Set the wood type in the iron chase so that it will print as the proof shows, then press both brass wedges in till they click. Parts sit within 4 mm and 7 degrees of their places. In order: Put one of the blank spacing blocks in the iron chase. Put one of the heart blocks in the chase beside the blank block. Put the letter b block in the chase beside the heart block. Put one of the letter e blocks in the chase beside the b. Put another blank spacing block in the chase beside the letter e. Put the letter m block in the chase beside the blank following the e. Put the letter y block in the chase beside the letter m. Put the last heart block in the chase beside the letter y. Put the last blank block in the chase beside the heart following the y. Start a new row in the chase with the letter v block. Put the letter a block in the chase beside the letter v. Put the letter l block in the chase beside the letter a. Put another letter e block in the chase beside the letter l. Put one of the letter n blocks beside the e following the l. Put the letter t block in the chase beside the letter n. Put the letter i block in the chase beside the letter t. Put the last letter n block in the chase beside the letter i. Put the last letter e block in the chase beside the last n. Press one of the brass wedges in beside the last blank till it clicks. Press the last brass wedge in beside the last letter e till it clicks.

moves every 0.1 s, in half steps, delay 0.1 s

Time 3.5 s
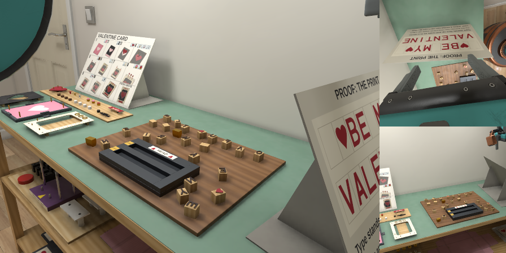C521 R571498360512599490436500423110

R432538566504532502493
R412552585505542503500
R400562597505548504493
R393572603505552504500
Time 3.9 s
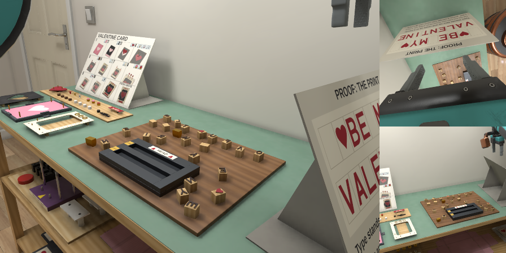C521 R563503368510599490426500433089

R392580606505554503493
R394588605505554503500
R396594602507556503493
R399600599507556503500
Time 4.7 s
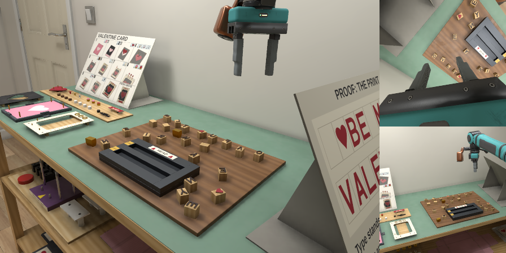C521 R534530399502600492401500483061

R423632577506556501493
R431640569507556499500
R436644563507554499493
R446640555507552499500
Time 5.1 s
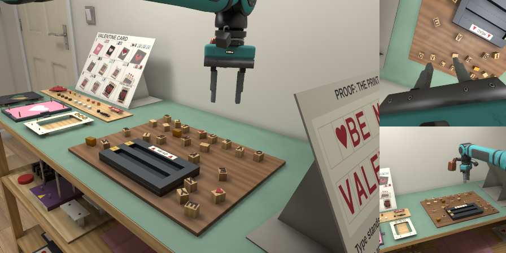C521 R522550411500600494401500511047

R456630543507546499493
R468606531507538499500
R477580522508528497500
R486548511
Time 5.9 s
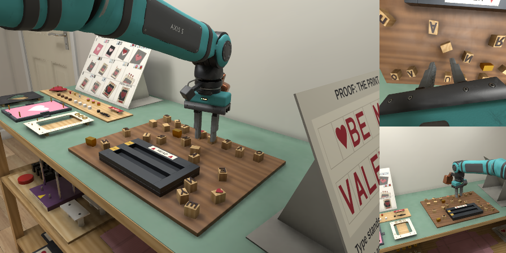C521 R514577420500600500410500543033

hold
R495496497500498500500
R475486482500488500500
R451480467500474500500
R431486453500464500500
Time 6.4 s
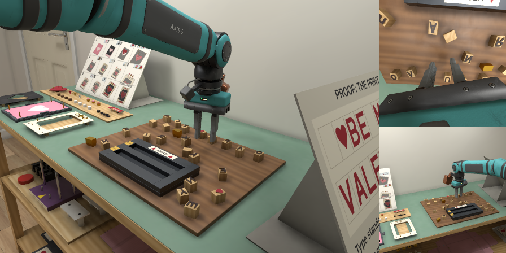C521 R513577420500600500409500542033

R429500450500460500500
R445510462500470500500
hold
R485502489
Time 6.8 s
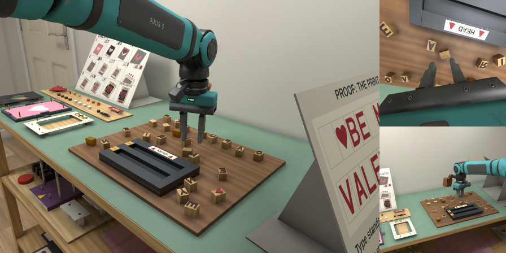C521 R503576413500600500403500524033

hold
hold
hold
R498512499
R498524499
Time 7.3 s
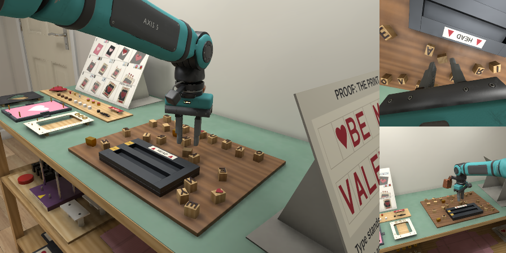C521 R502576412500600500402500521033

R498532499
R498530499
hold
R498508499
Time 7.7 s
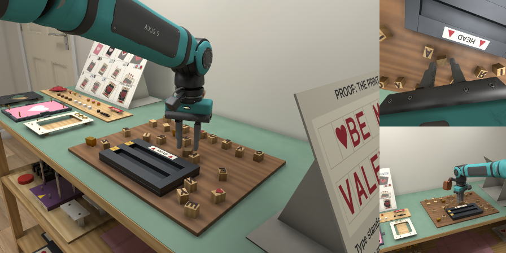C521 R502581412500600500402500521033

hold
R498498499500500500467
hold
hold
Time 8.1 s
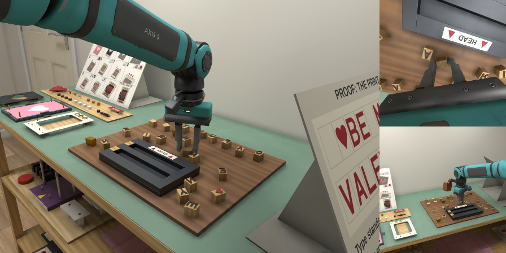C521 R502582412500600500402500521025

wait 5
R501498498
hold
hold
R498472499
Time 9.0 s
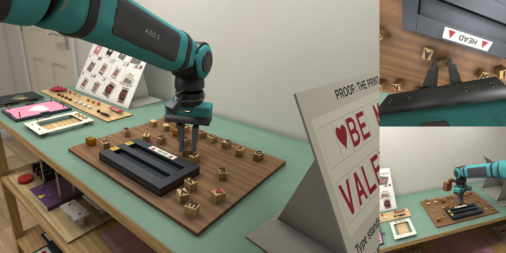C521 R502582412500600500402500521023

R499450497500498500500
R496434489500488500500
R493434477500472500500
R488446455500446500500
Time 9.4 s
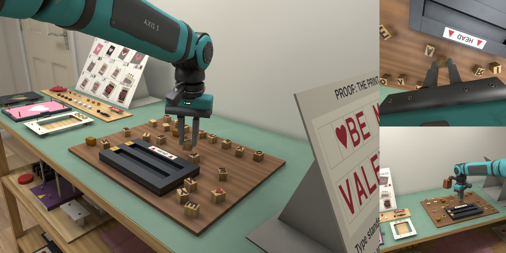C521 R502576411500600500402500519023

R484458435500422500500
R480474420500404500500
R477486412500396500500
R477496412500392500500
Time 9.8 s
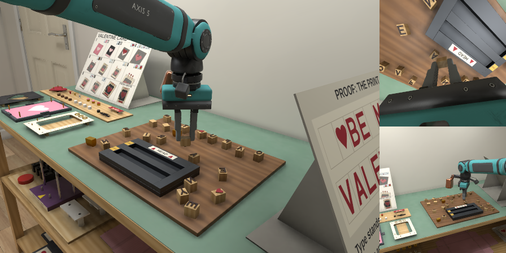C521 R500570403500600500402500480023

R477502412498396499500
R481508425498412499500
R486516445498434499500
R491526467
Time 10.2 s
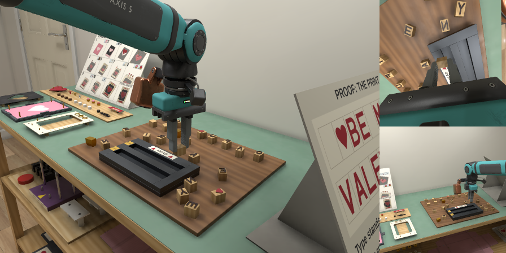C521 R496570390501600500425501434023

R494532484499480502500
R497526492
hold
hold
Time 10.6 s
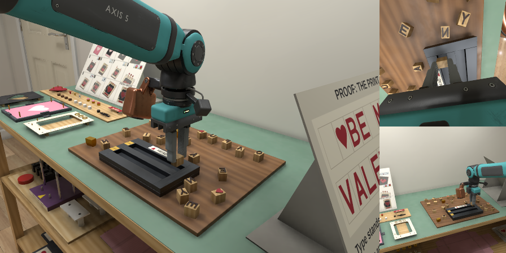C521 R496575387500600500433500425023

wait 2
R498500499
R499504497
R499508497
R502510496
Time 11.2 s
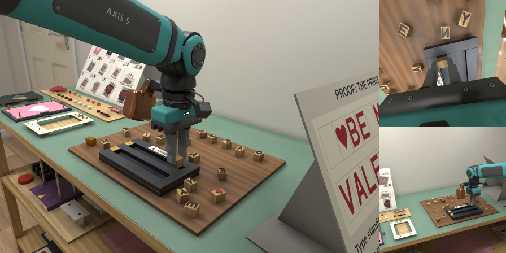C521 R496576387500600500434500425023

R502512496
R501514498
R499514497501498498500
R499510497
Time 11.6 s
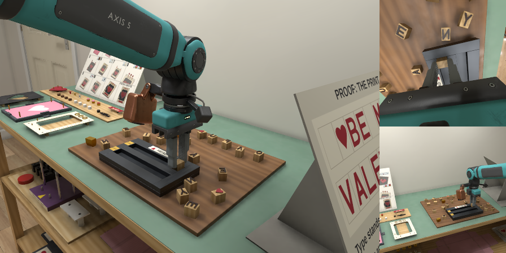C521 R496578387500600500434500425023

R502506496
R502502496
hold
hold
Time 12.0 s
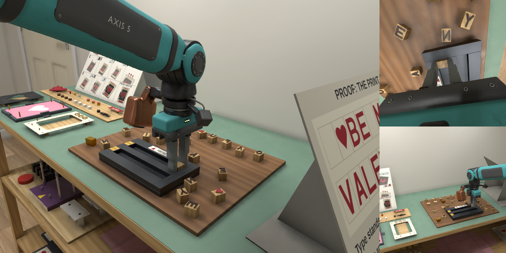C521 R496579387500600500434500425023

hold
R499498497500500500510
hold
hold
hold
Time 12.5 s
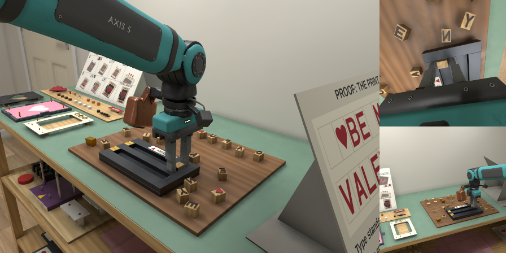C521 R497580387500600500434500425033

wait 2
R498482499
R502468496500502500500
R510458487500506500500
R524460471500512500500
R549468446500524500500
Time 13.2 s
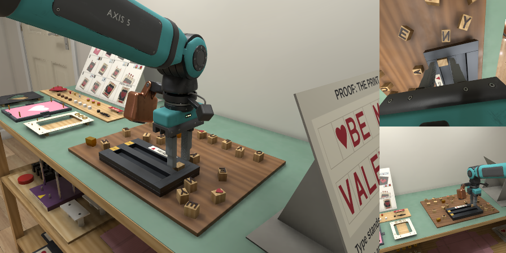C521 R497576386500600500433500426033

R574478422500534500500
R590488405500542500500
R595500398500544500500
R580514413498538499500
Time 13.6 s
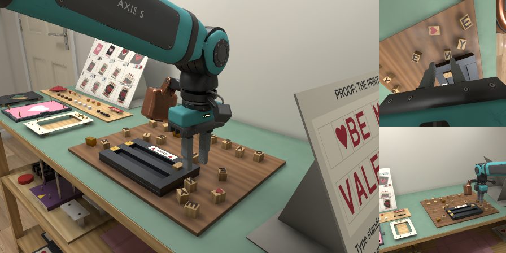C521 R508573375500600500422500438033

R560524433498530499500
R535522461
R518514480
hold
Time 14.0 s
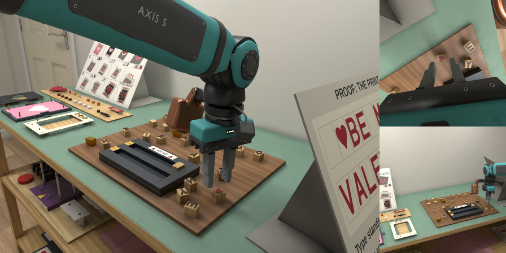C521 R517576365500600500413500450033

hold
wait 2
R496512500
R496526500
R496532500
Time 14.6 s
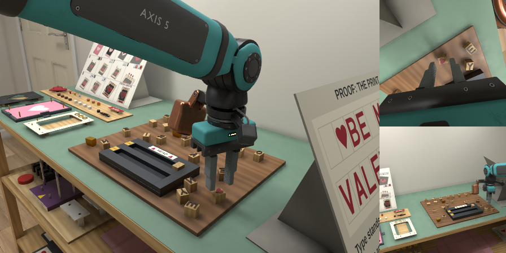C521 R518577365500600500413500451033

R497530501
R497518501501498498500
hold
hold
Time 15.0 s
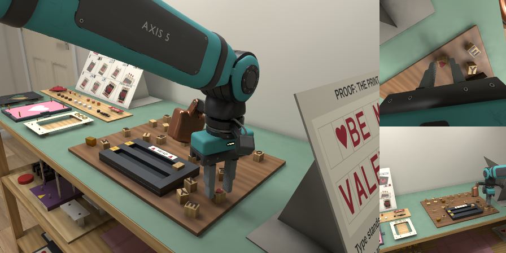C521 R517581365500600500413500451033

R498498499500500500467
hold
hold
hold
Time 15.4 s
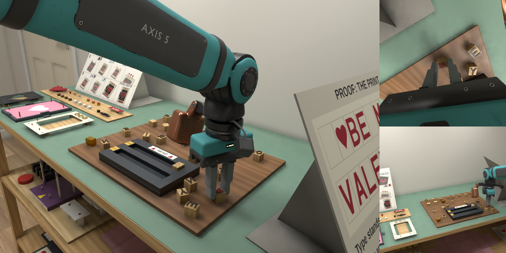C521 R517582365500600500413500450023

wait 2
R496474498
R496450500
R483432512500494500500
R467430529500488500500
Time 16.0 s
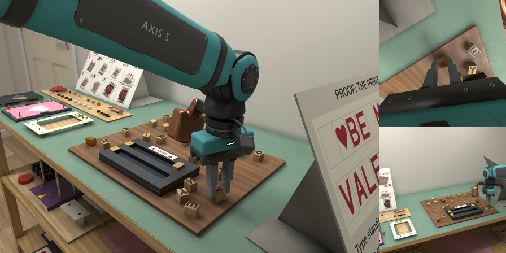C521 R517580365500600500413500451023

R437442561500478500500
R409458588500468500500
R388476609500460500500
R383492616502456501500
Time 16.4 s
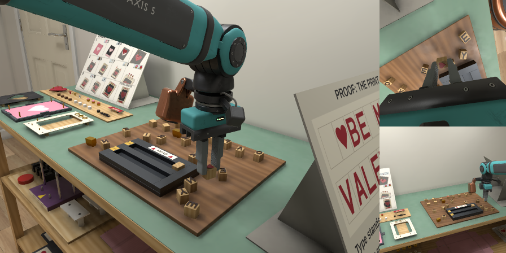C521 R512571370500600500416500445023

R399506599502462501500
R422518574502472501500
R451528544502484501500
R475534521
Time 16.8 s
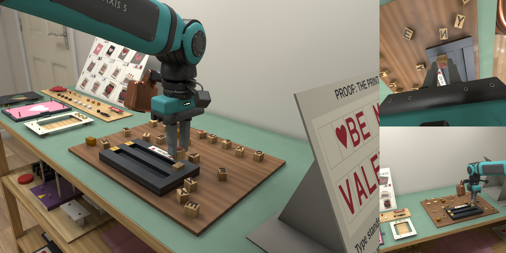C521 R495571388501600500431500428023

R490528507
hold
hold
hold
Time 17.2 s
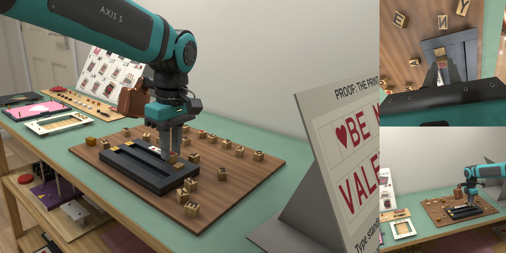C521 R492575390500600500433500425023

hold
hold
R501502498500498500500
R501504498
R502510496
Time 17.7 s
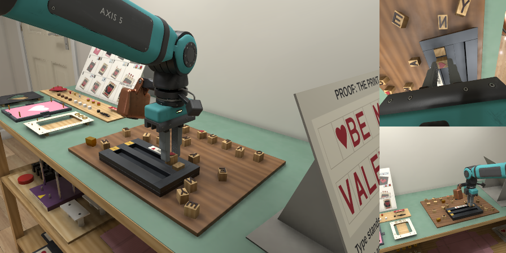C521 R492576390500600500433500425023

R502512496
R500514496
R499514497
R499512497
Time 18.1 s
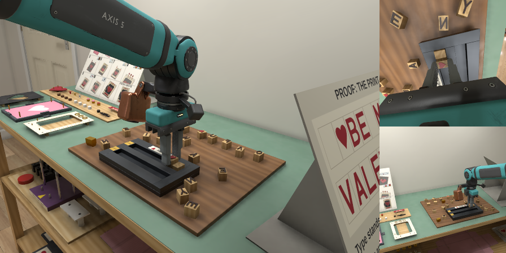C521 R493578390500600500434500425023

R502508496
R502504496
hold
R501500498
